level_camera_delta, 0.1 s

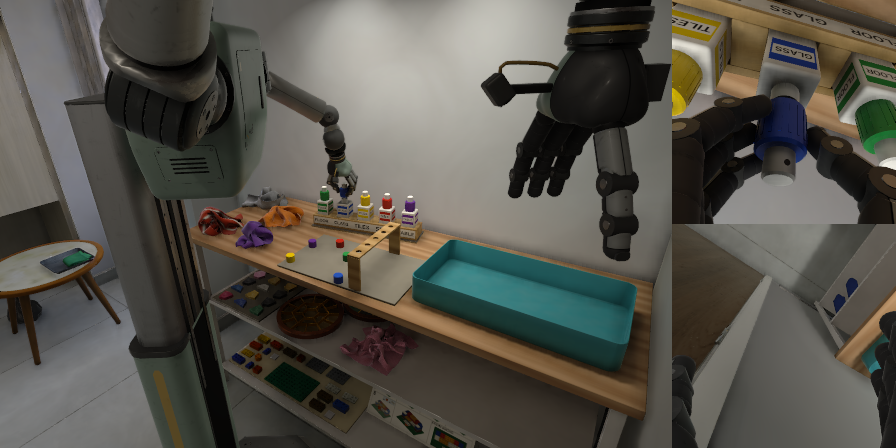R 227 159 371, 0 100 0, 0 0 100, 126, tips 0 -75 145, 23 74 147, 0 74 147, -23 74 147. L 6 512 1471, 12 93 35, -96 2 27, 31, tips 0 23 145, 23 -17 145, 0 -25 147, -23 -17 145. Base. Camera 670, -2 41 91, 100 5 0

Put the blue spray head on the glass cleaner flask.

R500500500500500500500 L500509500500500500485t500494498i500501500m500511497r500499500 B500500500
